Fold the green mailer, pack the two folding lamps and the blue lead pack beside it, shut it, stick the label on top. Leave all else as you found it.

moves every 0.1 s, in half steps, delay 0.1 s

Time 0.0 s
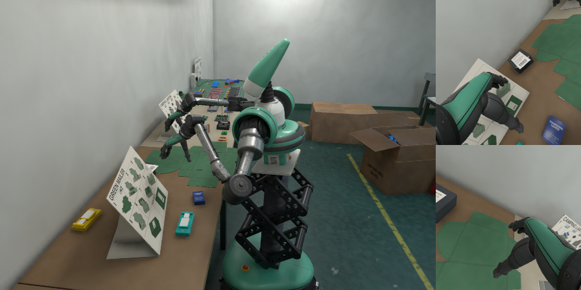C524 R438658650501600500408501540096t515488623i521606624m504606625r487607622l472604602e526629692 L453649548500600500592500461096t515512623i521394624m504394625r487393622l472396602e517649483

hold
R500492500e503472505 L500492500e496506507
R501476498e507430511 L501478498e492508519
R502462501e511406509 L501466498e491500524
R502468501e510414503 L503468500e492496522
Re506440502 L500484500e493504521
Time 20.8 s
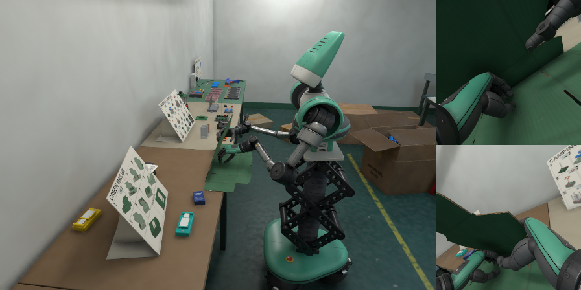C524 R514678664476527407406469515056t515511625i521581625m504583626r487584622l472585609e629680688 L508698636448585508584553489010t516463623i521438625m504439625r488438622l472436609e576671547

R543536499517490530500e530498504 L512518495505500551500t499509502
R524524499510494516500m500499499e519496508 L520500488503500531500t498512503
R508512499505498507500r500497500 L534482484t497514503
R508514499505496507500 L558480486t497514503
R516524500507494511500 L582488492
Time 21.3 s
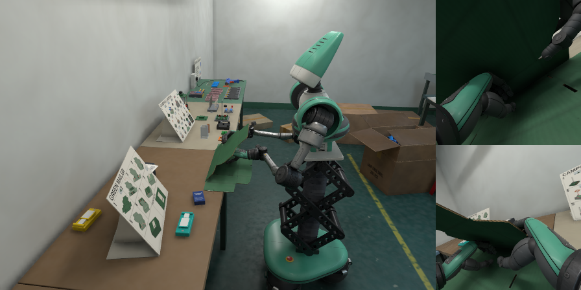C524 R520683663477532408412453506056t515511625i521582625m504582625r488583621l472585609e633680689 L515696634430571510570571490018t515472625i521439625m504439625r488438622l472436609e581672542

R518528500507494514500m500501500r499497500 L592494495500500503500
R516528500507496514500 L588496497t499502500e532510490
R511522499505496509500 L555498499t500497499
R506516499r499495500 L520498501t501494499
R500510500 Lt501493499
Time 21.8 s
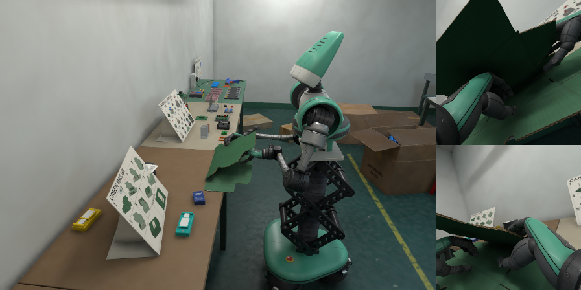C524 R524688663477534409417444500057t515511625i521582625m504584625r488586621l472585609e633681687 L532695633429570510569572491019t514473625i521439625m504439625r488438622l472436609e588674540

R500510500501500498500r499493500
Rm500498501 L500500500
Rr499492500
hold
Rr499491500
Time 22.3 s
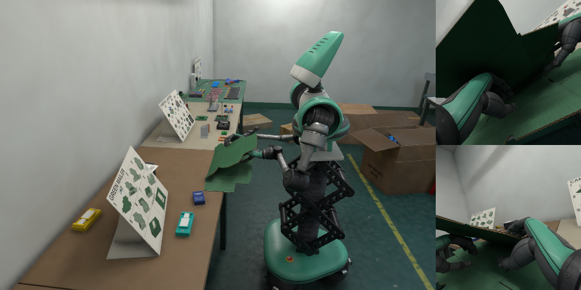C524 R524689663476534409418443500056t515511624i521582625m504583626r488585621l472585609e633681686 L532695633429570510569572491014t515468625i521439625m504439625r488438622l472436609e588674540

Lt500501499i500499500m500498500r500499500l500499500
R486488499494504485500 Lt500507499i500493500m500493500r500493500l500493500
R466462500484508469500m499499499r499491500 Lt500512500i500488500m500488500r500491500l500489500
R449446502478512458500 Lt500515500i500485500m500486500r500486500l500487500
R441444503476514454500m500501500r500497500 Lm500489500l500490500
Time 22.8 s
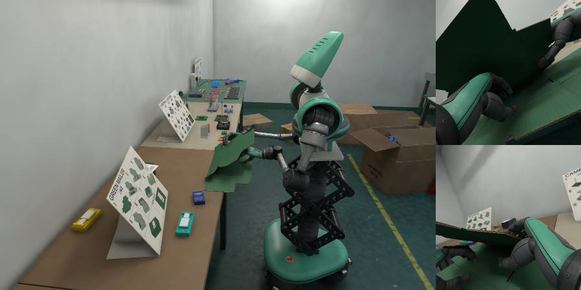C524 R518683663478530407409459509056t515511624i521582625m503581625r487577622l472585609e631680689 L531695633429570510569572491037t515479624i522427625m504427625r488428622l472425609e588674540

R434450505477516452500r500500501 Lt500506500r500493500l500494500
R430456507478516451500r500502500 Lm500498500
R435468506482512456500r500503500 L498496490498506499500
R444480505484510463500r500503499 L495490478498514496500
R452488505486508467500r500503500 L493486468498520493500
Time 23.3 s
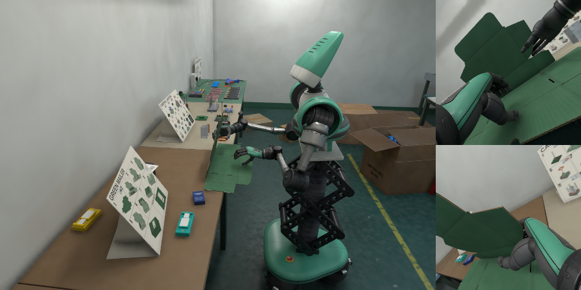C524 R502673665477521405403499523056t515511625i521582625m504582626r487580622l472585609e620676699 L531694631430571512569571487048t515485624i522422625m504421625r487422622l472419609e587673536

R455490504486508470500r501503500 L492486465498520493500
R460492508489506473500 L492486465498520493500
R465496510491504477500 L494486466498520493500
R474496525494506482500 L494486466496520492500
R481498539498506483500 L493486468496520492500
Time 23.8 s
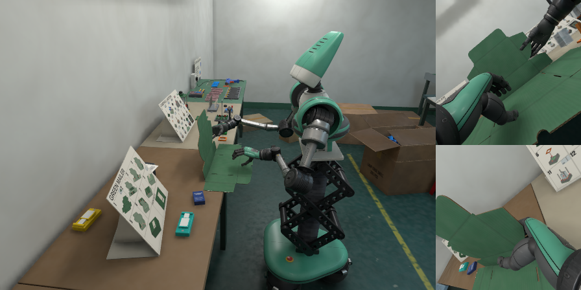C524 R492672668476516404407523527056t515511625i521582625m504582626r488583622l472585609e610673703 L529691623439576522570565472048t515485624i522422625m504421625r487422622l472419609e585662519

R487496557503508487500 L493486468499520492500
R493496572506508489500 L493486468499520492500
R495496581508508491500 L493486468498520493500
R497496583506508492500 L493486468498520493500
R497496560505508494500 L495490475497514495500
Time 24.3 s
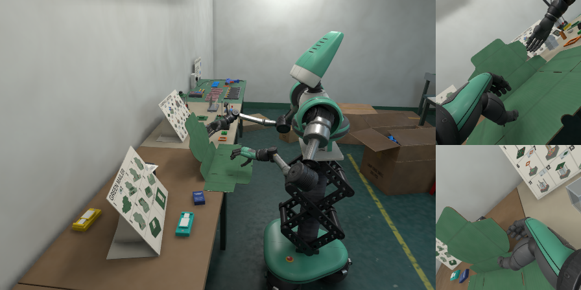C524 R490671687471523407412531535056t515511625i521582625m504582626r488583622l472585609e608668710 L528688615449580531568560458048t515485624i522422625m504421625r487422622l472419609e585648506

R498498527
hold
R501500498
hold
hold
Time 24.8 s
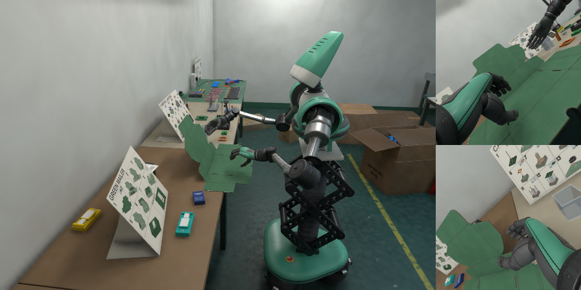C524 R490671690470524408413532537056t515511625i521582625m504582626r488583622l472585609e608667711 L527687613451581532568559456048t515485624i522422625m504421625r487422622l472419609e585645504

Le510508500
Le529524503
Le545536506
L502498501e552542509
Le555544515
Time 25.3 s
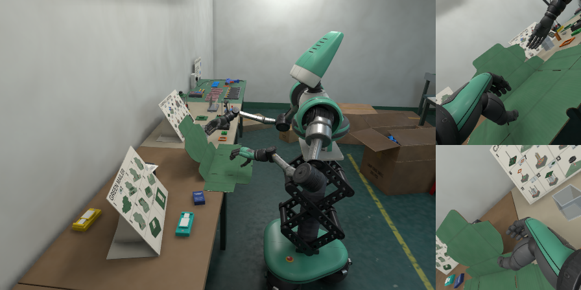C524 R490671690470524408413532537056t515511625i521582625m504582626r488583622l472585609e608667711 L527687613451581532568558456048t515485624i522422625m504421625r487422622l472419609e593652506

R500500500 L500500500502500501500e560544518
L500500500e563544524
Le564544529
L500498500500500500500e564544535
Le565540541
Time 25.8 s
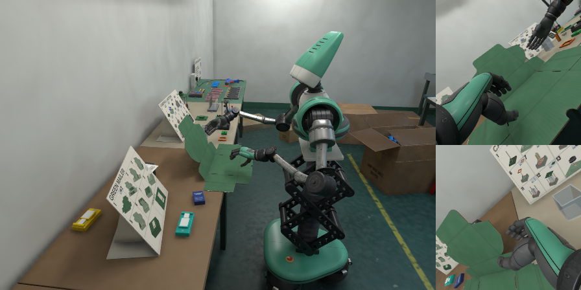C524 R490671690470524408413532537056t515511625i521582625m504582626r488583622l472585609e608667711 L527687613451581532568559456048t515485624i522422625m504421625r487422622l472419609e609663512

Le564538545
Le562534551
L500500503e559532554
Le552524550
Le533514532
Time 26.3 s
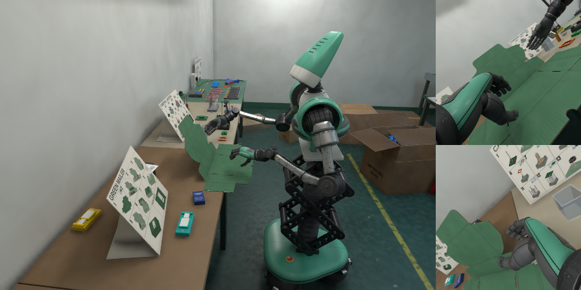C524 R490671690470524408413532537056t515511625i521582625m504582626r488583622l472585609e608667711 L527687613451581532568559456048t515485624i522422625m504421625r487422622l472419609e624671524

hold
hold
R532494518529488509500t500502500i500498500m500497500r500498500l500498500 L476494475490506487500
R568488538556478517500t500508500i500492500m500495500r500495500l500495500 L453490451480512473500
R584482546569474520500t500506500i500495500m500495500l500495500 L439486436474514468500
